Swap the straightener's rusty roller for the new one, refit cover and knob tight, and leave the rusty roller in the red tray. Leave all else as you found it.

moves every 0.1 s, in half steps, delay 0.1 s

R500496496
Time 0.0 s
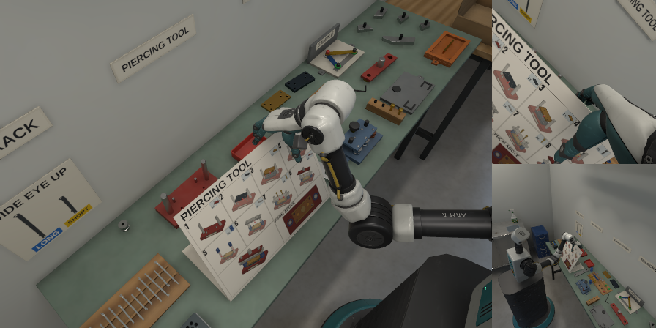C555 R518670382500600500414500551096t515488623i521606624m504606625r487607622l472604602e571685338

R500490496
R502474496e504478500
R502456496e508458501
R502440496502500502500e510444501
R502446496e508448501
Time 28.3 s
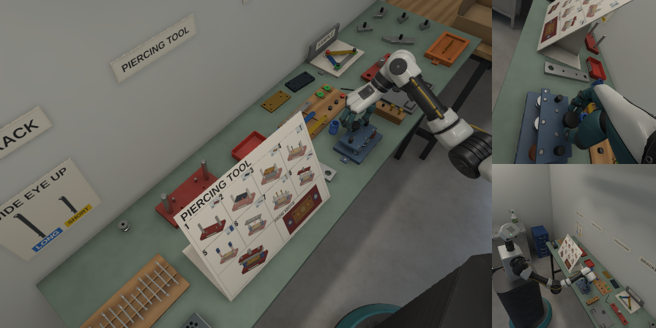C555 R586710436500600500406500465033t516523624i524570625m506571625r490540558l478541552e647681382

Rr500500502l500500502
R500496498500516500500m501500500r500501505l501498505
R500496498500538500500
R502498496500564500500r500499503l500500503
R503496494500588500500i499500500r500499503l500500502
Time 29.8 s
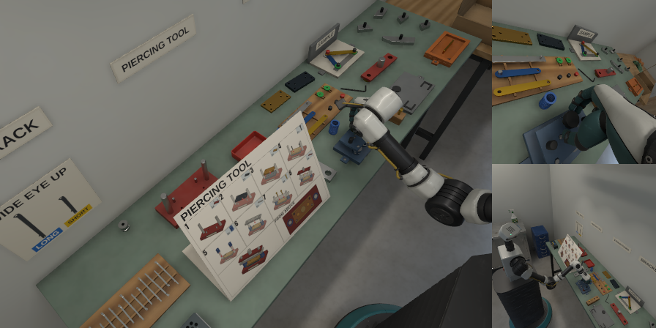C555 R586710436499600500520500598037t515521624i523573625m507573625r490540566l478539559e631700358

R496496498500612498500t500505500i500495500m500495500
R498496496500592498500
R500494496500556498500i500495500m500495500
R501494494500504500500t500504500i500501500m500500499
R501496494500456500500t501510498i499495499m499494498r500500499
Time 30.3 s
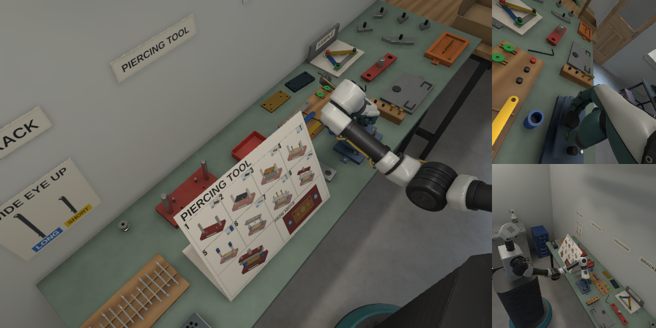C555 R586710436500600500581500558030t515525624i524569626m507570626r490540566l478539559e614685361

R503496494500416500500t503525492i498486496m499486495r500500497l501500498
R502496496500394500500t504536484i498478493m499480492
R502496496500384500500r500500497l501501497
R500496498500380500500t502534486i498478493r500500497
R500496498500382500500t501531487i497480493m500483493l500500498
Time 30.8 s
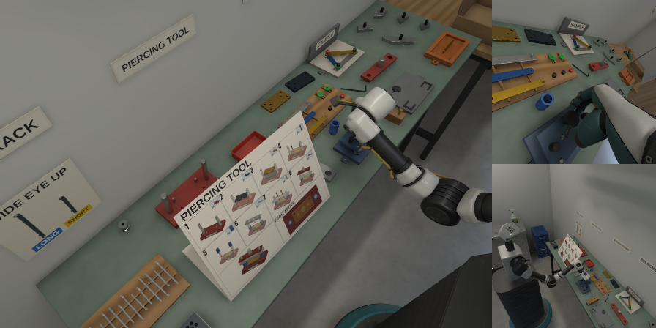C555 R586710436500600500513500599025t517529624i524568625m506568625r490540563l479540557e628698358

R500496498500382500500t500527489i497483495m500485494r500500497l500500498
R500496498500386500500t500522492i498487496m500488496r500500497l500500498
R500496498498386502500t499515496i498490498m500492498l500501498
R502496498498388502500t499513497i499492498m500493498r500501497l500501498
R502496498498388502500t500511497i499493498m500494498l500501498
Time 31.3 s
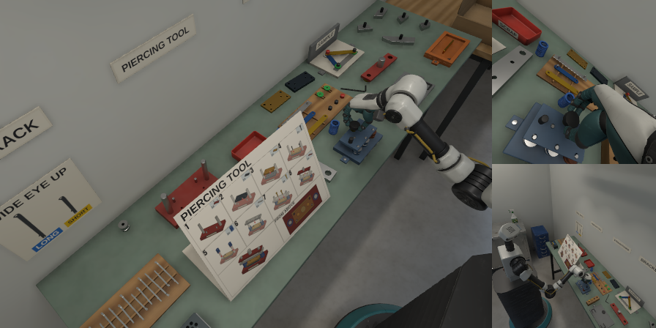C555 R586710436501600500421500562026t515527624i524568625m506568625r491540559l479540553e652699369

R502496498498392502500t500510498i499494499m500495499l500501498
R502496498498392502500t500509498i499495499r499501499
R500496498500406502500t500504499i500498499m500498499r499500500l500500501
R500496498500430500500t500499500i500500499m500501500r500500501
R500496496500476500500t500497500i500503500m500503500
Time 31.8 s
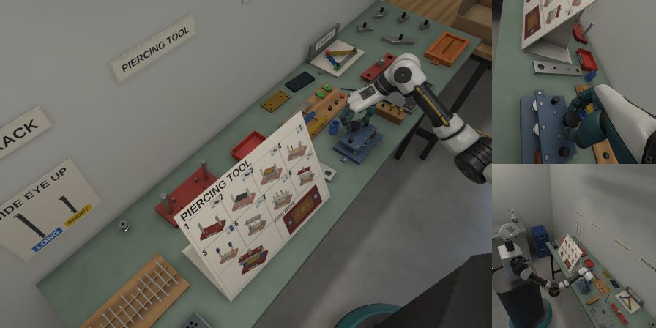C555 R586710436500600500403500477028t515525624i524568625m506568625r490541557l478541552e652685381

R502496496500524500500t499496500i500505500m500505500
R504496496500566500500t499497500m500503500
R502496496500594500500t500497500i500502500m500502500r500499501l500499501
R499496494500608500500t500499500r500500503
R497496494502612500500r500499504l501498503
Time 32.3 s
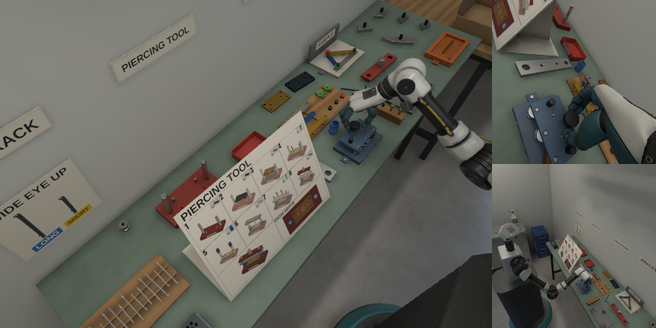C555 R587710436500600500402500519037t515521624i524573625m506572625r491540558l478541553e657689378

R496496496502610500500l501498503
R496498496500612500500l501498503
R498498498500614498500r500500502l500499502
R498496498500618498500l500500502
R498496496500618498500r500500502
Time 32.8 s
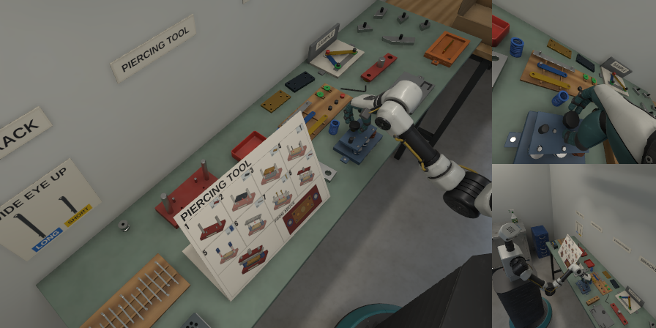C555 R586710436499600500462500592037t515521624i524573625m506573625r491540563l479538557e646701364

R498496496500620498500r500500502
R498496496500618496500l500500501
R498496496500618496500r499500502l500500501
R498496496500608496500t500505500i500495500m500495500l500501501
R498494498500584498500r500501501
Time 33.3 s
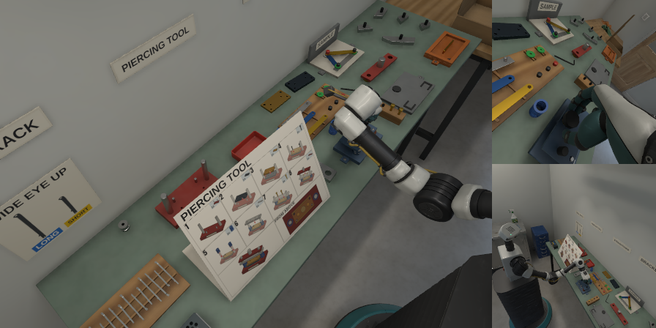C555 R586710436499600500561500579037t515521624i524572625m506573625r490540565l478538559e621693358

R500494498500546498500t500505500i500495500m500495500
R500496496500496500500t500502500i499499500m500498500
R501496494500446500500t502516496i499493498m500492497r500500498l501500499
R501496494500410500500t503530489i498485495m499485493r500500497l501500497
R502496496500390500500t503535485i498481494m499482492
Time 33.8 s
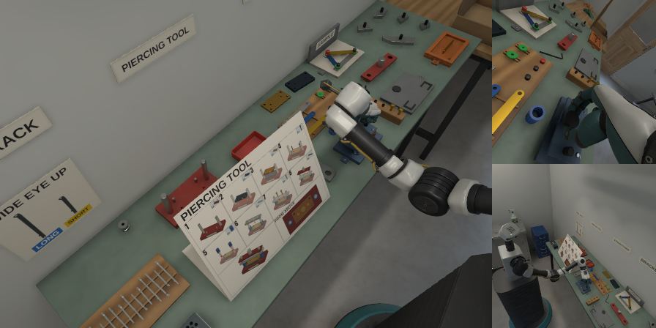C555 R586710436500600500564500577027t516527624i524569625m506569626r490540565l479539559e617689360

R502496496500384500500t502532487r500500497
R502496496500380500500r500500497l500500498
R502496498500382500500t501529489i497483495m500483494l500500498
R502496498500382502500t501525491i497485496m501485495r500500497l500500498
R502496498500384502500t500521493i498488497m501488496l500501498
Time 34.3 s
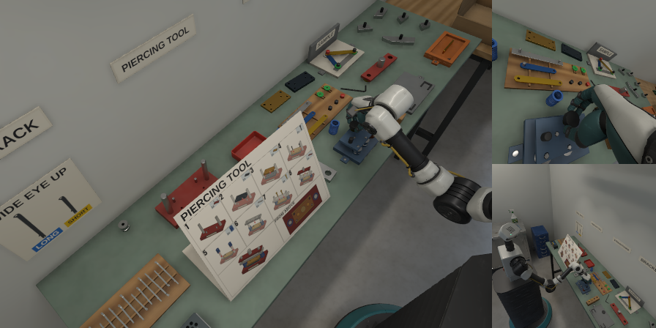C555 R586710436501600500467500594025t516528624i524568625m505568625r491540561l479540555e638701360

R502496498498388500500t499516495i499491498m501491497r499500497l500501498
R500496498498388500500t499512496i499493498m500493497l500501498
R500496498498388502500t499509498i499494499m500494498r500501498l500501498
R502496498498390502500t499510498
R502496498498394502500r500501499
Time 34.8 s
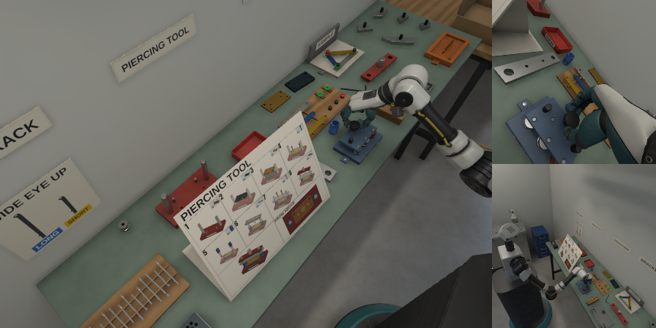C555 R586710436500600500403500523027t515526624i524568625m506568625r490541557l478541552e657693375

R502496498498412502500t500504499i500498499m500498499r499500500
R500496498500432502500t500499500i500501500m500501500r499499501l500499501
R500496498500462500500t500497500i500504500m500503500r500499501
Rt500497500i500504500m500504500
hold
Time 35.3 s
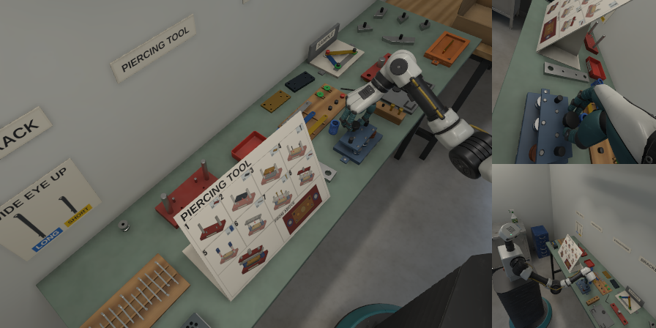C555 R586710436500600499406500465031t515524624i524570625m506570625r490540558l478540552e648682382

Rt500498500r500500501l500500501
R502496496502504500500r500500502l501499504
R500496496502524500500r500501504
R500496496500548500500r500500504l500500502
R502496496500576500500r500499503l500500502
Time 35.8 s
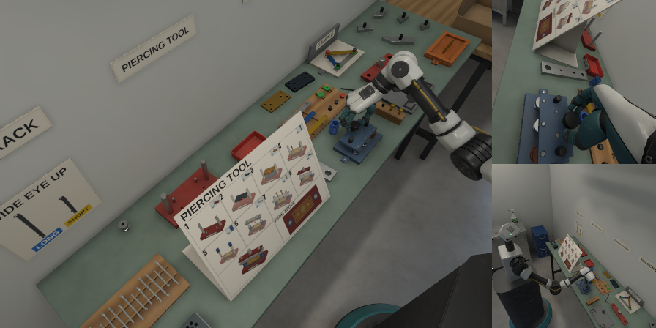C555 R586710436500600500403500475036t515522624i524572625m506572625r490540561l479539556e649683382

R502496496500596500500r500499503
R501496494500606500500r500500502
R497496494500610500500r500500502l500500502
R496498496502610500500
R496498498502612500500r500501502
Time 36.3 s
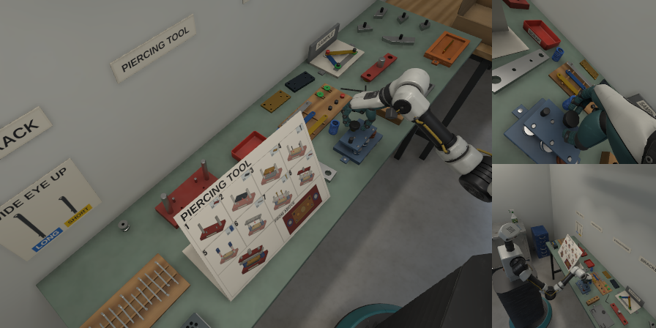C555 R586709436500600500419500558036t515522624i524572625m506572625r490540565l478539558e657695373

R498498498500614498500r500501501l501500501
R498496496500618498500
R498496496500620498500
R498496496500620498500
R498496496498618498500
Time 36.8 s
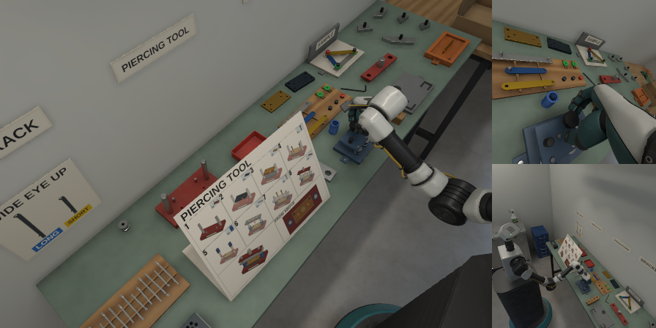C555 R586710436499600500508500600036t515522624i524572625m506572625r490540566l479539559e634701359

R498498496498616498500t500501500i500499500m500499500
R498496496500604496500t500505500i500495500m500495500
R498494496500580496500
R500494496500536498500t500505500i500495500m500495500
R500496496500486500500t500504499i499498499m500498499
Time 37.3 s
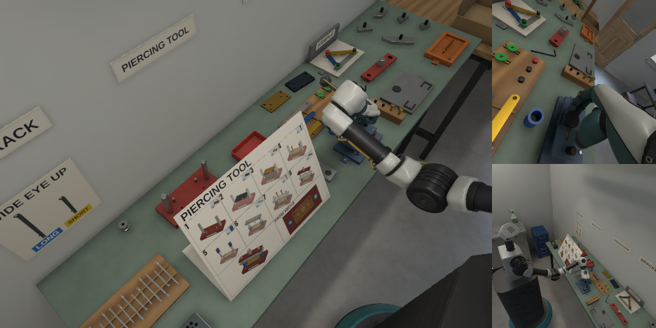C555 R586710436500600500581500559029t515525624i524569626m506569626r490540566l479539559e615686361

R500496496498438500500t502519494i498491497m500491496r500500498l500500498
R500496496498404500500t503533487i497484495m500485493r500500497
R502496496500386502500t503534486i498482495m500483493l501500497
R502496496502382502500t503535485i498481494m499482493r500500497
R502496498500384500500r500500497l501501498
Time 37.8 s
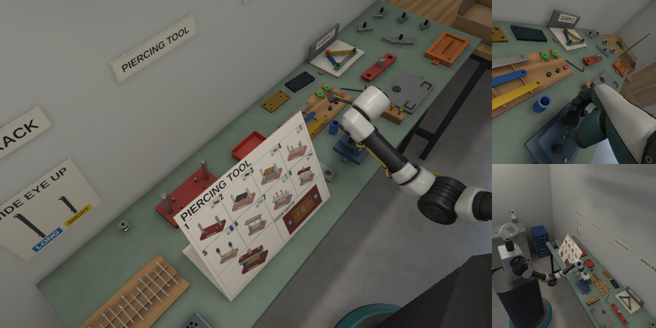C555 R586710436500600500525500597025t516528624i524568625m506568625r490540563l479539557e625696358

R500496498500384500500t503532486i497482494m499484493l500500498
R500496498500382500500t502528489i497484495m501486494r500500497l500500498
R500496498500384502500t501524492i498488497m501489496l500500498
R500496498500388502500t500519494i499490498m501491497r500500497l500500498
R500496498498390500500t500517495i499491498m500493498l500501498
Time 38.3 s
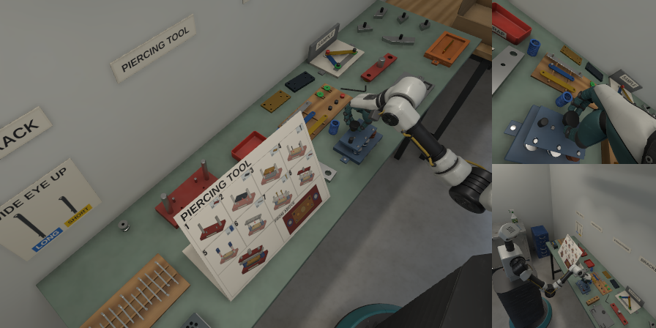C555 R586710436500600500429500571025t516528624i524568625m506568625r491540559l479540554e650700367

R500496498498390500500t500514496i499492498m500494498r499501498l500501498
R500496498498392502500t500513497i499493498
R500496496498396502500t500509498i499495499m500496499r500501499
R500496496500414502500t500502500i500499500m500499500r501500501l500500501
R500496496500446502500t500499500i500502500m500502500r501499501l500499501
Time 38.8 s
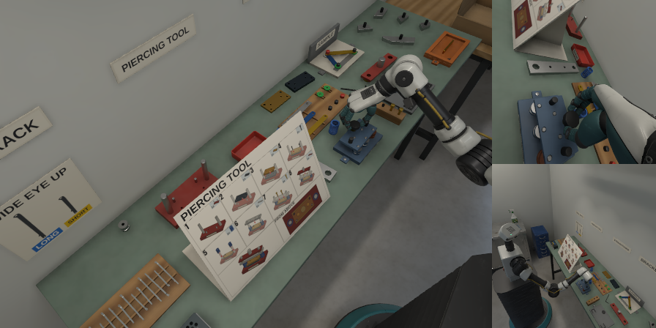C555 R586710436501600500401501485027t515526624i524568625m506568625r490541557l479541552e654686380

R500496496500494500500t500497500i500504500m500504500r500499501
R500496496500542500500t500497500i500505500m500505500
R502496496502578500500i500502500m500502500
R502496496502600500500t500497500r500500501l500500501
R501496494500608500500t500498500r500500503l500500503
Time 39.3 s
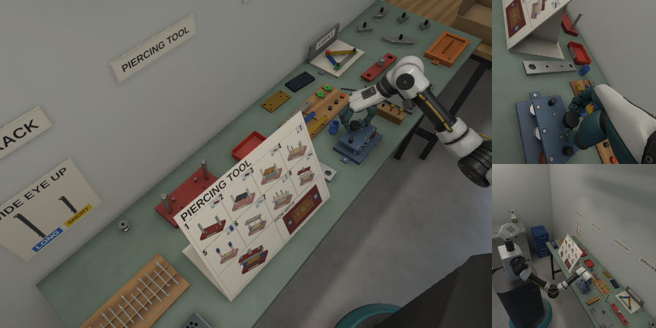C555 R586709436500600500400500508035t515523624i524573625m506572625r491540558l478540553e655687379

R497496494500610500500m501500500r500500504
R496498496500614500500r500499503
R496498498502614500500r500500502l500500502
R498496498502614498500r500500502
R498496496500616498500r499501504l501499504
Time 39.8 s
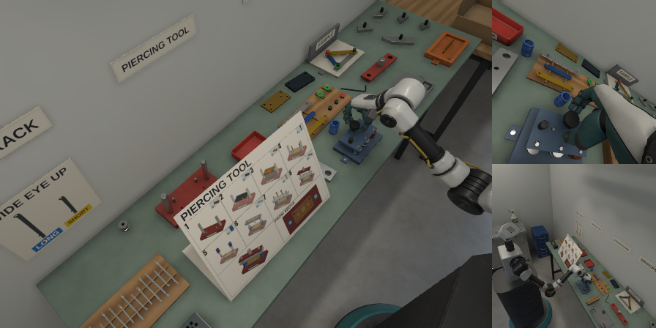C555 R586709436499600500451499587036t515521624i524572625m506572625r491539562l478540556e649700366

R498496496500618498500
R498498496500618498500r500500502
R498496496500618496500r500500501
R498496498498616496500t500504500i500497500m500497500
R498494498500600498500t500505500i500495500m500495500
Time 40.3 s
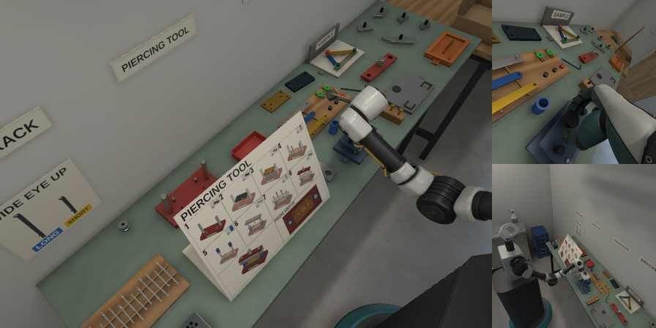C555 R586710436499600500551500586036t515521624i524572625m506572625r490540566l479539560e624696358

R500494496500576498500t500505500m500495500
R501494494500526498500t500505500i500495500m499500500
R501494494500476500500t500504499i499498499m500498499
R500496496500430502500t502519494i498490497m499490496r500501498l500500498
R500496496500400502500t503533487i497482494m500482493r500500497
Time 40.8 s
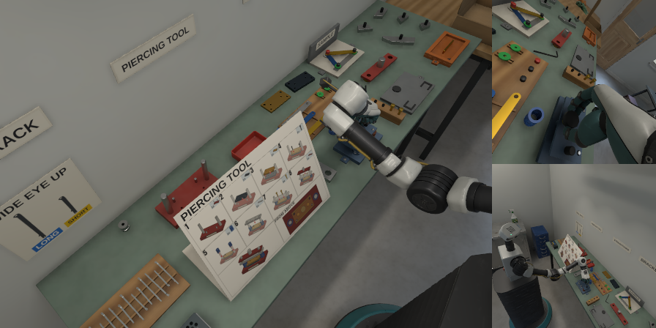C555 R586709436500600500572500569028t516526624i524569626m506570625r490540566l479539560e615687360

R502496496500384500500t504538482i497478492m499479491l501500497
R502494498500382500500t504537483r500500497
R502494498500380500500i498478493r500500497l501501497
R502494498500382500500t503537483r500500497
R500492498500384500500r500500497l500500498
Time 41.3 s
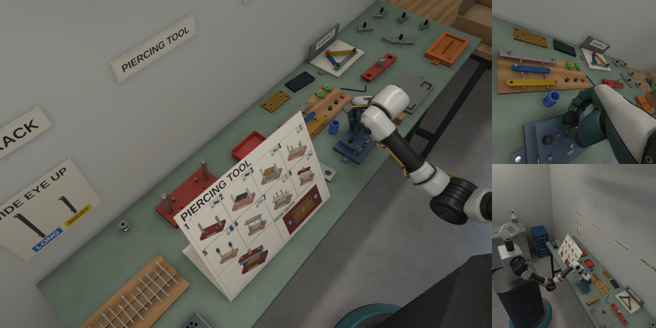C555 R586709436500600500479500598024t517528624i524568625m505567625r490540562l479540556e635701360

R500492498500386502500t502537483r500500497l500500498
R500494498500388502500
R502496498498388502500t503536484i496481493m500482492r500501497l500501498
R502494498498390502500t504535485l500501498
R502494500498392502500t504534485i496482494m501482493
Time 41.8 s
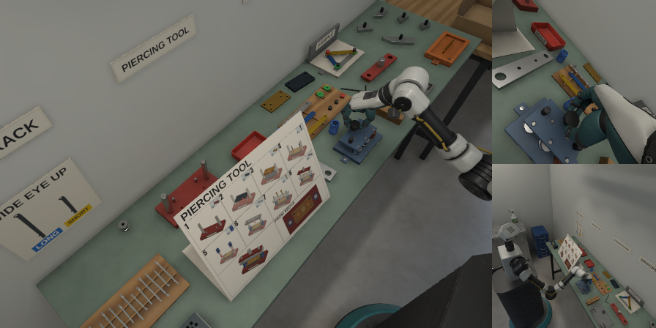C555 R586709436501600500406501535024t514528624i525567625m505568625r490540558l479540553e657695374

R500494500498400502500t504533486m501483493r500501499l500501499
R500494500500418502500
R500494498500444502500r499502499
R500494496500472500500
hold
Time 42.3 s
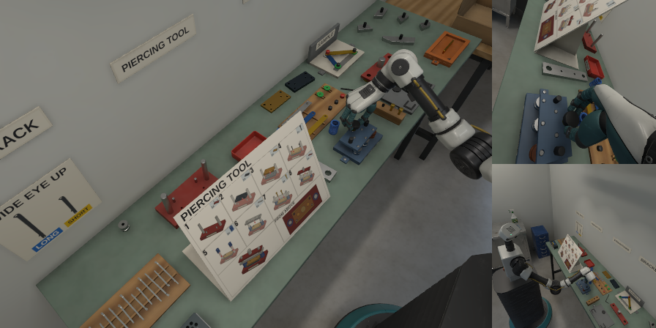C555 R586709436500600500406500466025t515528624i524567625m506568625r490542556l478541551e648682382

hold
R502492496
R502488498
R500478498500502500500
R500468502500506500500
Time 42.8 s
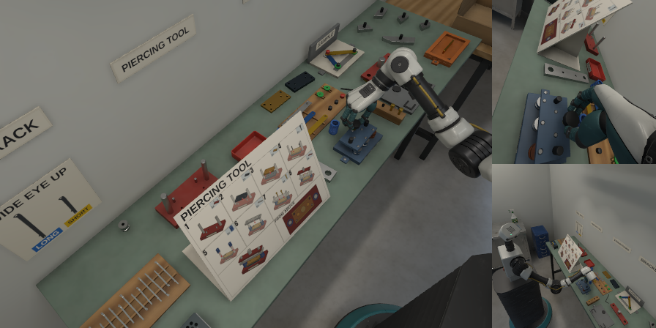C555 R586708436500600500407500465025t515528624i524567625m506568625r490542556l478541551e647681382

R503466510500516500500
R508470521500526500500
R513478531500538500500
R515488539502546500500
R516496546502552500500
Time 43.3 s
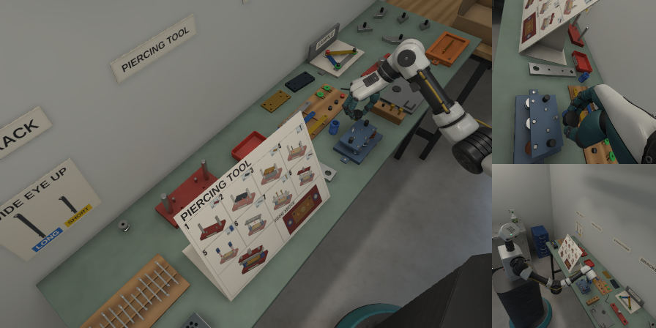C555 R588701442500600499401500486025t515528624i524567625m506568625r490542556l478541551e649679384

R518496546500554500500
R518496548500556500500
R516496546502554500500
R516506544502548500500
R516520542502540500500
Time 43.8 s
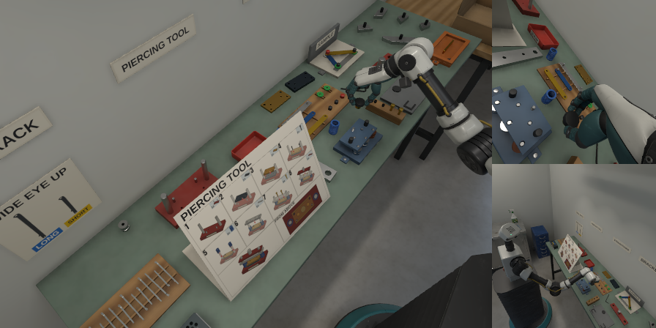C555 R592702455500600500406500533025t515528624i524567625m506568625r490542556l478541551e653680384

R515540537500526498500
R511554531500514500500
R508562525502506500500
R509560517
R505546507
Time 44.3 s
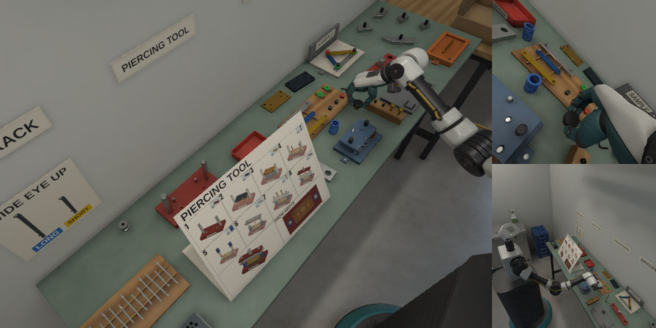C555 R595715464500600500413500549025t515528624i524567625m506568625r490542556l478541551e651681383

R502534500
R500520498
R500508498t503526491i498486496m499487495
Rt501509498i499495499m500495499
Rt500499500i500501500m500501500
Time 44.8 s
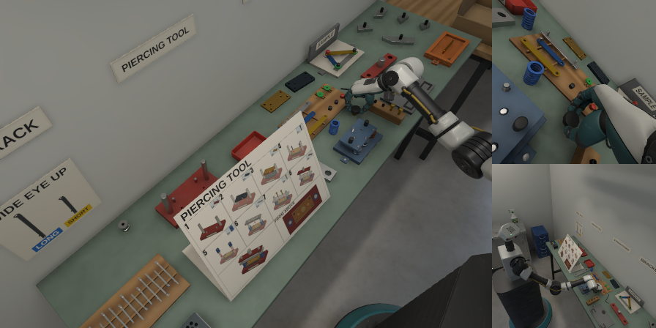C555 R595722465500600500413500549025t515528624i524567625m506568625r490542556l478541551e649682382

Rt500497500i500503500m501503500
Rt500496500i500505500m500505500
Rt500487500i500512500m500512500r500500503l500499501
Rt500489500i500510500m500510500r500499504l501498505
Rt500493500i500505500m500505500r500498507l500499504
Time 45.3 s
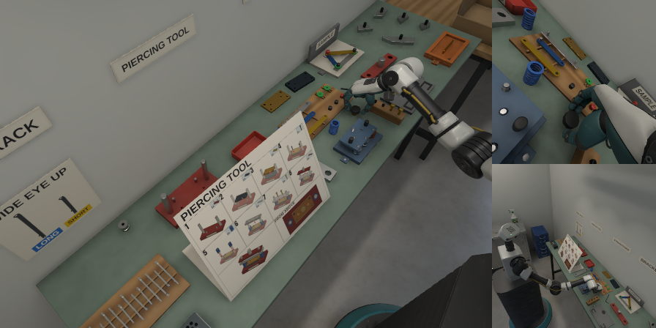C555 R595722465500600500413500549043t514519624i524576626m506577625r490542557l478541552e649682382

Rr500499504l500499503
Rt501501500m500498500r500501503l500500502
Rr500500502
Rr500500502l501500502
hold
Rr500500502l500500502
Rl500500502
R500494496r500499501
R500486496
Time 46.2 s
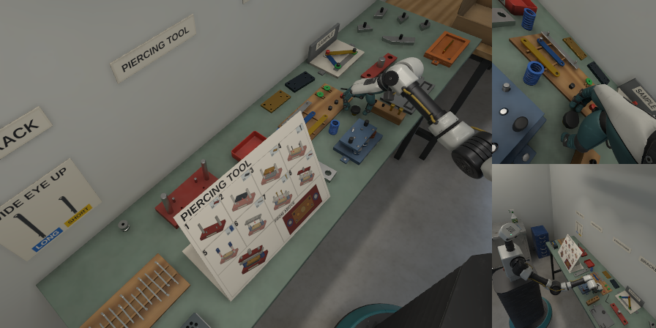C555 R595722465500600500413500549048t515515624i524579625m506578625r490541565l478539559e649682382

R500476496
R501462494
R501450490
R498442476
R494442459t500494500i500506500m500506500
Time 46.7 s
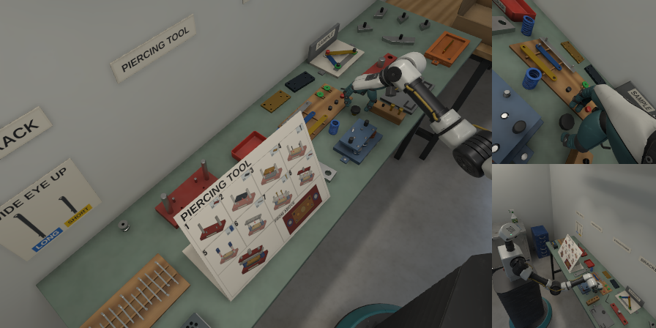C555 R595716465500600500413500549048t515515624i524579625m506578625r490540566l478539559e650681383

R491448437500502500500t500483500i500516500m500517500
R489454423500504500500t500484500
R487466415498510500500
R485478414498516500500
R485494416498520500500
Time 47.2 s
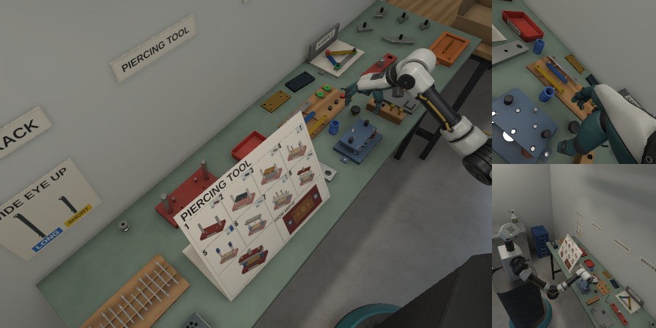C555 R593704449500600501415500552079t515500624i524594626m506594625r490540566l478539559e659687380

R486502427498522498500
R491502445498520498500
R493500461498514500500
R498500480
R499498492
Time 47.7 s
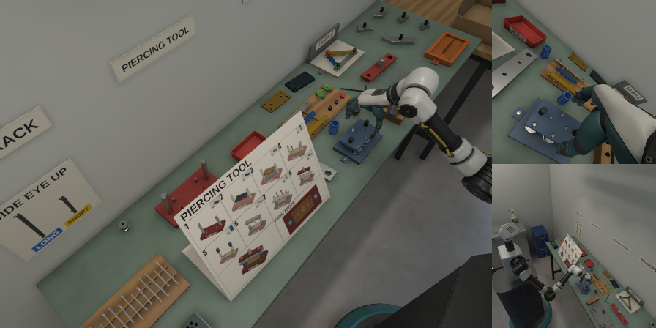C555 R590704433500600499425501566081t515498624i524595625m506595625r490540566l478539559e659696372

hold
hold
R500506498t500502500m500499500
R500518496t500507501i499497500m500497500r500500499l501500499
R500534496t500501500i499500500m500499500r500500501l501500500
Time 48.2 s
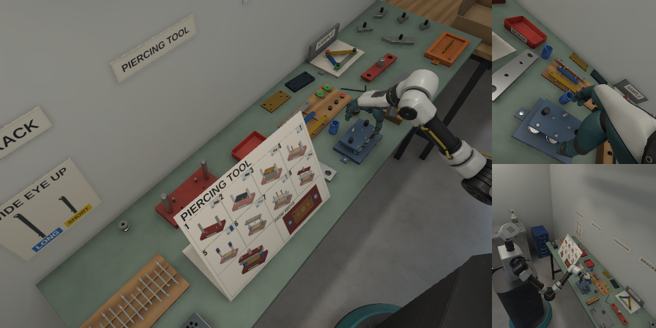C555 R590705433500600499425501566081t515499624i524595625m506595625r490540566l478539559e659697371

R500542498
R500540498i500501500r500500501
R500532498
R500522496
R500512496t500506500i500495500m500494500
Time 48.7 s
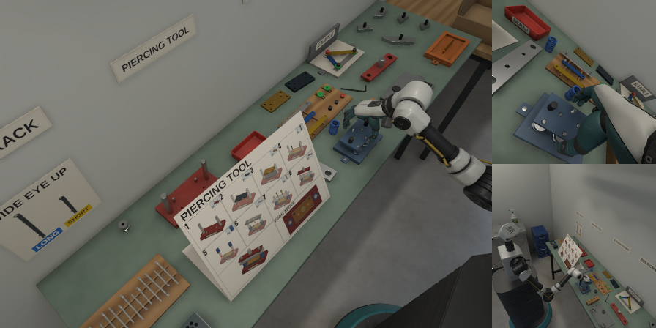C555 R590715433500600499425501566079t515500624i523594626m506594625r490540566l479539559e661700368

R500504498t500512500i500489500m500488500
R500500498t500512500i500489500m500488500
R500498498t500499500i500489500
Rt500504500i500501500m500499499r500500499
Rt500508500i500499500m500498499r500500498l500500499
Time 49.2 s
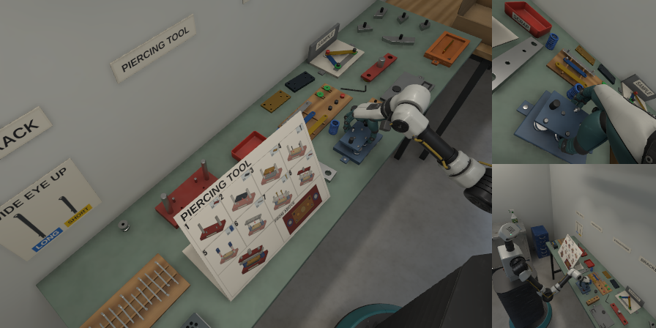C555 R590717433500600499425501566066t515505624i523586626m506586626r490540566l479539559e661701367

Rt500513500m500498499r500500497l500500498
Rt500510500i500498500l500500498
Rt500508500i500497500m500496500r500501498l500500498
Rt500508500i500496500m500495500
Rt500511500i500495500m500494500r500501498
Rt500512500i500494500m500493499l500500499
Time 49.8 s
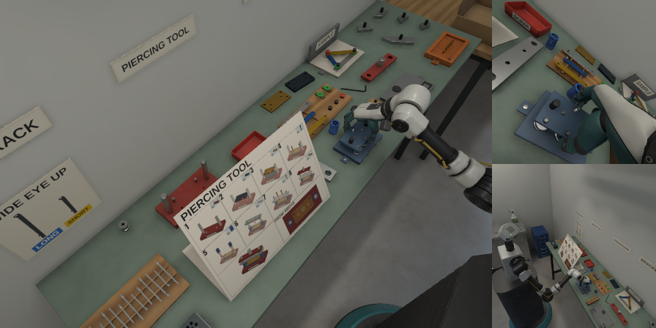C555 R590717433501600499425501566065t515507624i524586625m506586625r490541563l479540557e661701367

R500496496t500513500i500494500m500493499r500500498
R500492496t500514500i499493500m500492499l500501499
R500484498t500515499i499492500m500491499l501501499
R500472498502500500500
R500458496t501517499i500491500m500490499r500501499l500500499
R499450492
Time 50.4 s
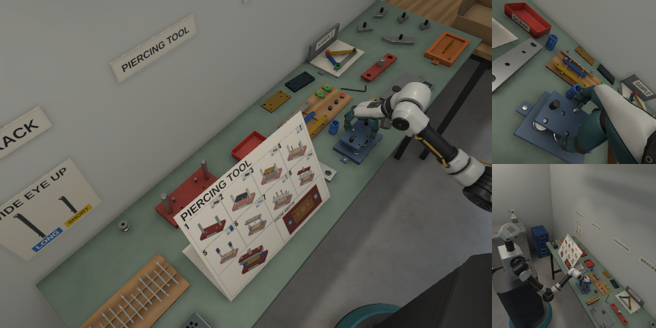C555 R590715433501600499425502566063t515508625i523586626m507586626r490541561l479541555e661700368

R496450482502498500500t501519498i500490499m499489498r500501498l500500499
R493456463504496498500t501520498
R486468436507494495500t501522497i499489499m499488497l501501499
R479480414509490493500
R475490397509488493500t501525497i499489500m500487498r500500499l500500499
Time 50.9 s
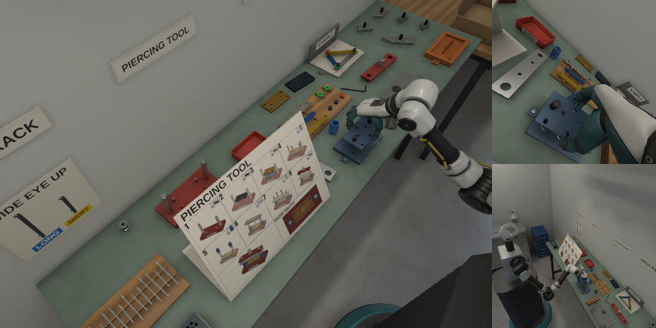C555 R588706424503600502423501564062t515508625i524585625m506585625r490542559l479541554e657701367

R475498395511488491500
R478510408509490493500t501527496i499487499r500500498l500500499
R481522422507492495500t501528496m500486497l500501499
R489536447
R493546465500498498500t502530496i499486499m499485497r499501499l500501499
